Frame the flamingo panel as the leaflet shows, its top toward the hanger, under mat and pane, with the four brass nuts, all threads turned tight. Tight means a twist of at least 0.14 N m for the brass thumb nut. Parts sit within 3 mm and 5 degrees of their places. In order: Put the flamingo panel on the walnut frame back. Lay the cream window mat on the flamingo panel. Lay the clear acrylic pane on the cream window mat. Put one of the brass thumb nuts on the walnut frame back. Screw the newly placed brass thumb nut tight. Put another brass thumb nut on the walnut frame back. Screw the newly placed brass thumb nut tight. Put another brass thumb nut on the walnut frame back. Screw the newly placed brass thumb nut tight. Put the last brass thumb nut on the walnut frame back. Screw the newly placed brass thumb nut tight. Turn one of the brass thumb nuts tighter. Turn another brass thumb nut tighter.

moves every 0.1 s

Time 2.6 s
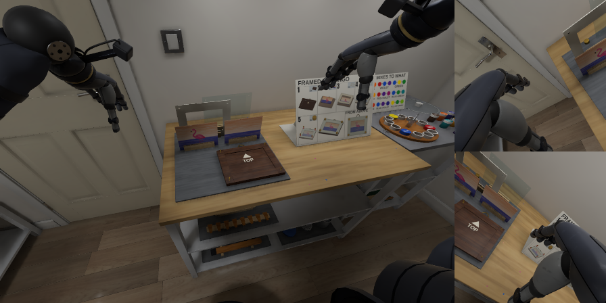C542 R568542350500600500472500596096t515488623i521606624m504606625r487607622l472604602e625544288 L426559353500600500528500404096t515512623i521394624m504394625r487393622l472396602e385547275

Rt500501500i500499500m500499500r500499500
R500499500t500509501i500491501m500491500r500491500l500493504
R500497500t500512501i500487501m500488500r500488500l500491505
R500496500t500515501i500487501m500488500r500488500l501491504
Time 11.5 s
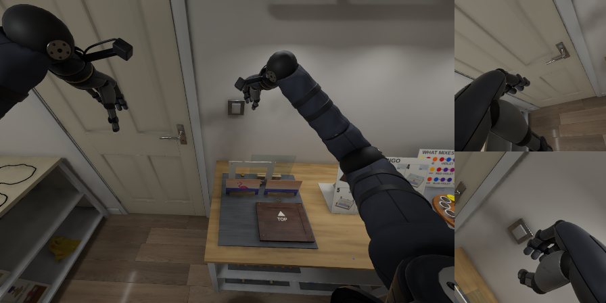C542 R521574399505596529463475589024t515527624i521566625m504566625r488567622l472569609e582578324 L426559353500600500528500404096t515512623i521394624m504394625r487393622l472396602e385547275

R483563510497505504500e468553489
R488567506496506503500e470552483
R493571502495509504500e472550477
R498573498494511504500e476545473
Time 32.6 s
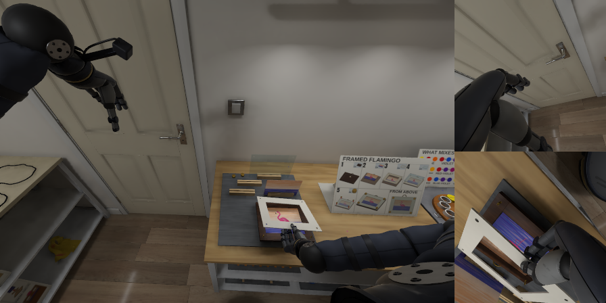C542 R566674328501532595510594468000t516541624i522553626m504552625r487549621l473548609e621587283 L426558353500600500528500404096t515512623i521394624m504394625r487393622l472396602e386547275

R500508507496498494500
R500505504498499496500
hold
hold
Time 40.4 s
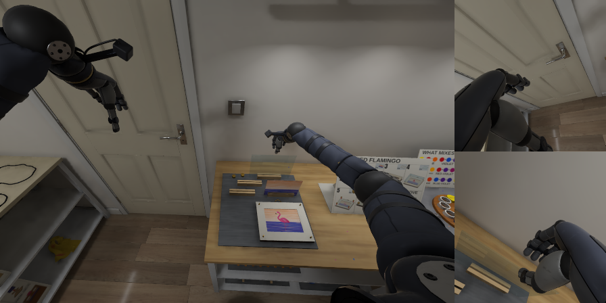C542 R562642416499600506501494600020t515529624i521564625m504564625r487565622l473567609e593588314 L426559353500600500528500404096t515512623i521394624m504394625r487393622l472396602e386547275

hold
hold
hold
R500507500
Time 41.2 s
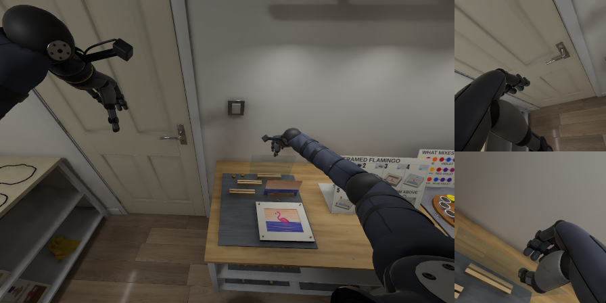C542 R562650417500600507503493600020t515529624i521564625m504564625r487565622l473567609e589591314 L426559353500600500528500404096t515512623i521394624m504394625r487393622l472396602e386547275

R500517499
R500514499
R500512500
R500506500
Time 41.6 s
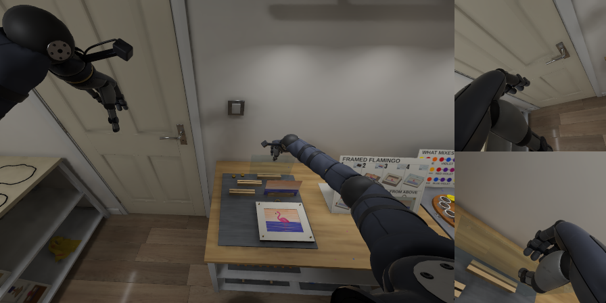C542 R563657417500600507503493600020t515529624i521564625m504564625r487565622l473567609e587594314 L426559353500600500528500404096t515512623i521394624m504394625r487393622l472396602e385547275

hold
hold
hold
hold
R500500500t500504500i500496500m500495500r500495500l500496500
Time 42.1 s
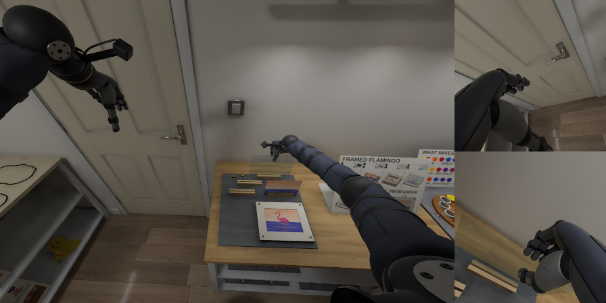C542 R562657417500600507503493600020t515529624i521564625m504564625r487565622l473567609e587594314 L426559353500600500528500404096t515512623i521394624m504394625r487393622l472396602e385547275

hold
Ri500496500m500495500r500494500l500496500
Rt500503500i500496500m500495500r500494500l500496500
Rt500503500i500496500m500495500r500494500l500496500
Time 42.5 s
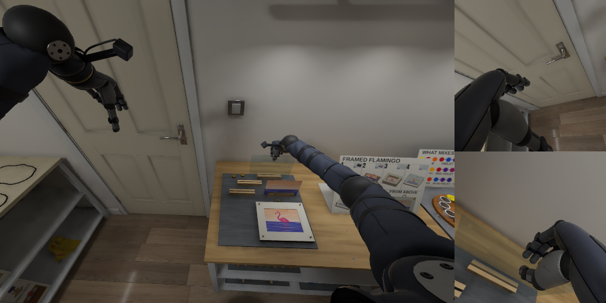C542 R563657417501600507503493600009t515534624i521559625m504557625r487557622l473561609e587594314 L426559353500600500528500404096t515512623i521394624m504394625r487393622l472396602e385547275

Rt500503500i500496500m500495500r500494500l500496500
Rt499503500i500495500m500495500r500495500l500496500
Rt499503500i500495500m500496500l500496500
Rt500504500i500495500l500496500
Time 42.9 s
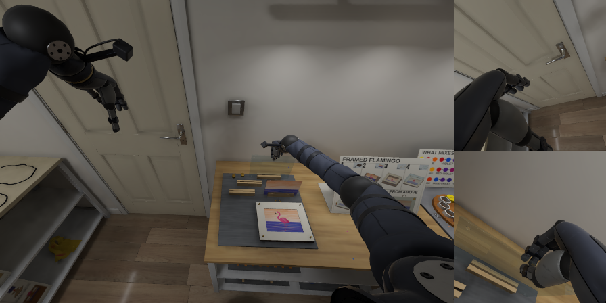C542 R562657417500600507503493600001t515536624i521553625m504552626r487552622l473556609e587594314 L426559353500600500528500404096t515512623i521394624m504394625r487393622l472396602e385547275

Rt501506498i500498499m500498499r501498499l500494500
Rt502517493i499493496m500495497r501496498
Rt503527487i499488493m501492495r501495498
Rt503528487i499487494r501495498
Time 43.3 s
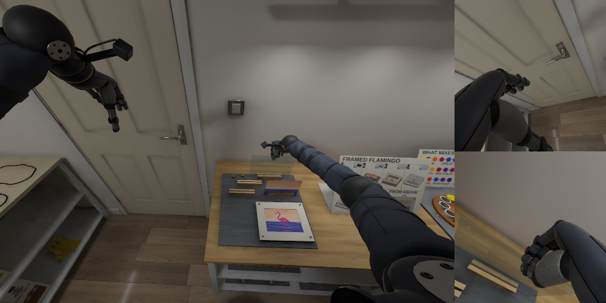C542 R562657416501600507503493600000t515539623i521551624m504551625r487551622l472552609e587594314 L426559353500600500528500404096t515512623i521394624m504394625r487393622l472396602e385547275

Rm501491495l501498499
hold
hold
R500489500m500492496
R500477500
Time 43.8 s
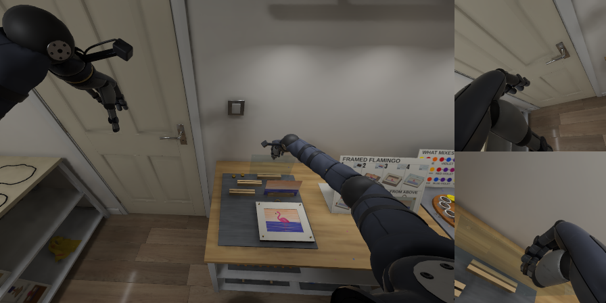C542 R563654416501600507502493600000t515539624i520551624m504551625r488551622l473551609e588593314 L426559353500600500528500404096t515512623i521394624m504394625r487393622l472396602e385547275

R500463500
R500454499e515482502
R500449499e514479503
R500449498i499484493
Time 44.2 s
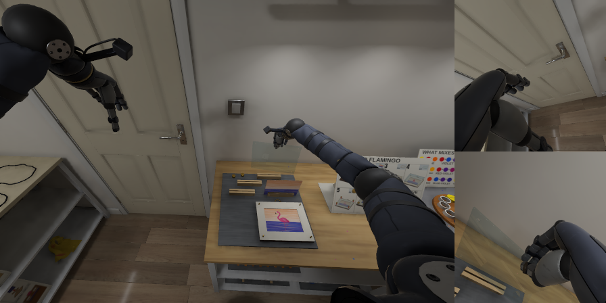C542 R563635416501600507503493600000t516540623i520553625m504551625r488548621l473550608e593586315 L426559353500600500528500404096t515512623i521394624m504394625r487393622l472396602e385547276

R500452493498500500500
R500456484495499500500
R501467469491495500500t501524488i502482491
R502479458487489500500t501525488i502480491m501492496
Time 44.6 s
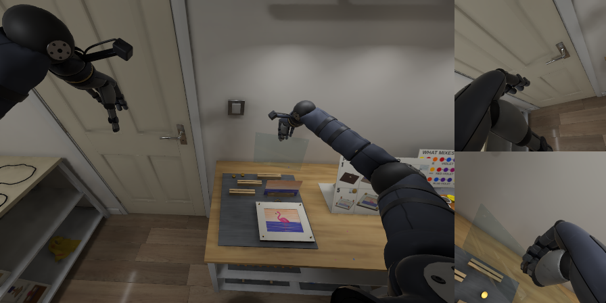C542 R563619406501600498498502600000t517541623i520554625m504550625r488547620l473550608e600580313 L426559353500600500528500404096t515512623i521394624m504394625r487393622l472396602e386547275

R502488456486481499500
R501491460487476498500t500526488i498483492r500498499
R501494465488474498500
R500496467489473497500i495486494r501496498
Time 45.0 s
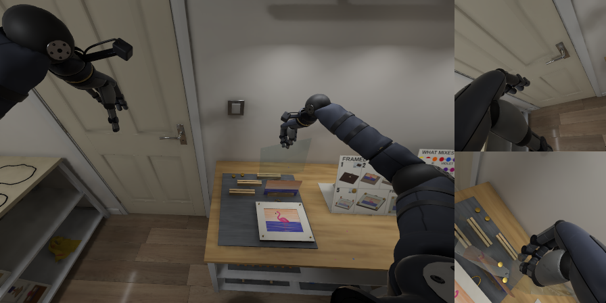C542 R564615389508598482465520591000t517538624i527550624m505550625r488550621l473550608e607576308 L426559353500600500528500404096t515512623i521394624m504394625r487393622l472396602e385547275

R499498468490473496500
R499500468490473495500
R499501468490473493500t501527487i498484492
R499502469491474493500i499482491r500499499
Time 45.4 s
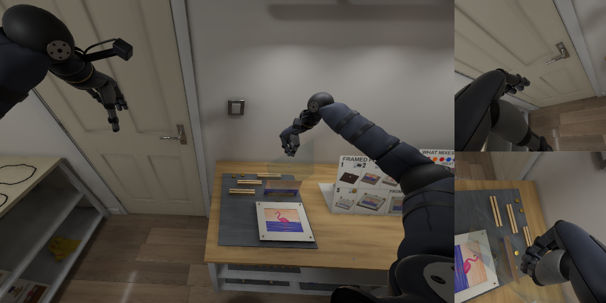C542 R564615375525594475435535567000t516540624i519553625m505550625r489547620l473550608e610574306 L426559353500600500528500404096t515512623i521394624m504394625r487393622l472396602e385547275

R499504470492474492500e503494499
R499507471493473491500e502497499
R498507472494473491500i496485493e501500499
R498509471494474491500
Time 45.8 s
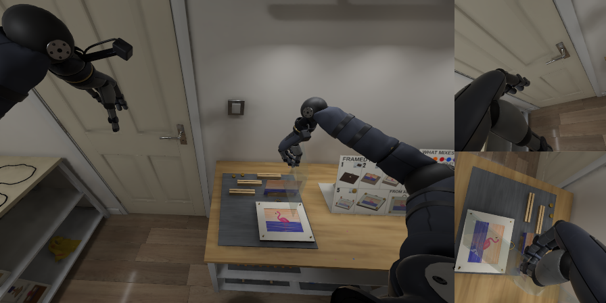C542 R564617363546587481420550534000t516539624i519552625m505550625r488548620l473550608e611573306 L426559353500600500528500404096t515512623i521394624m504394625r487393622l472396602e385547275

R499510472496474490500
R499512473497474490500i503483493r500501500
R499514474498474489500
R500515474499474489500
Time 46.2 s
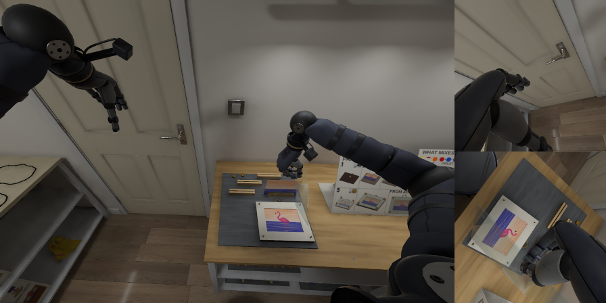C542 R565623352563578501422563500000t516540624i517552625m505550625r489548620l473550608e612574304 L426559353500600500528500404096t515512623i521394624m504394625r487393622l472396602e385547275

R500516475500475489500t500527487i503483492m500493497
R500518475501475489500
R500520476503474490500
R500521477504474491500t499527487i500485493m500492496
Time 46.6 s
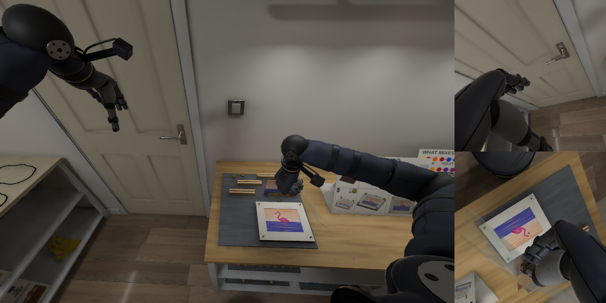C542 R565631343569567529438575475000t516539624i521552625m504551626r488549620l473550608e614575301 L426559353500600500528500404096t515512623i521394624m504394625r487393622l472396602e386547275

R501523477504474491500
R501525478505474491500
R502526480506474491500i495490495
R502527481507474492500
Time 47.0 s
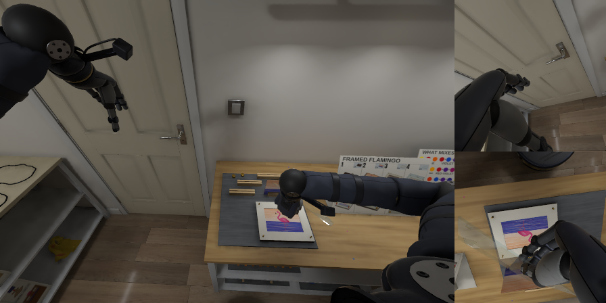C542 R566641335559554560462584462000t515538624i524551625m503551626r488550621l473550608e617578297 L426559353500600500528500404096t515512623i521394624m504394625r487393622l472396602e385547275

R503529481508474493500t501529486r500497499
R503531482509474494500i496487494
R504533484509474495500
R504534485510474496500
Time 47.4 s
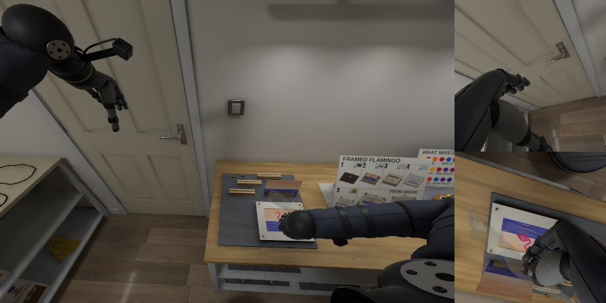C542 R566655329535540585484591463000t514539624i518553625m503550626r488548620l473550608e620580291 L426559353500600500528500404096t515512623i521394624m504394625r487393622l472396602e385547276

R504535487510474497500i501484493r500498499
R504534488510475498500
R503528491508480499500
R502520494506486499500i496487494
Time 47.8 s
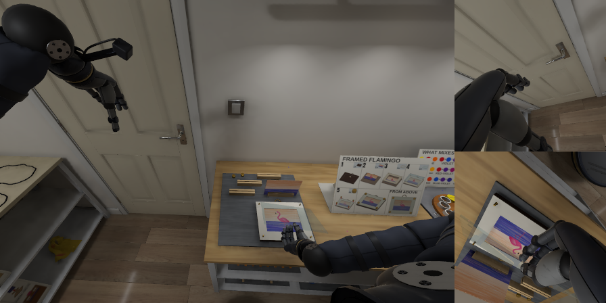C542 R566668325506528596498596472000t515538624i524550625m503550626r488549620l473550608e622582285 L426559353500600500528500404096t515512623i521394624m504394625r487393622l472396602e385547276

R501511497503493499500
R501503499501498500500
hold
hold
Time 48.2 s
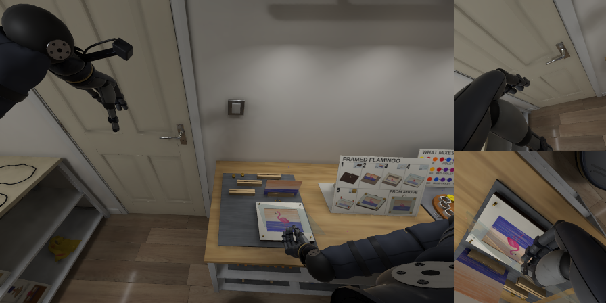C542 R567669324502527596499596473000t514538624i520552625m503550626r488548620l473550608e623583284 L426559353500600500528500404096t515512623i521394624m504394625r487393622l472396602e386547275

R500503505498500500500
R500508510496500500500e497499507
R499511513494500500500
R499511513493500500500
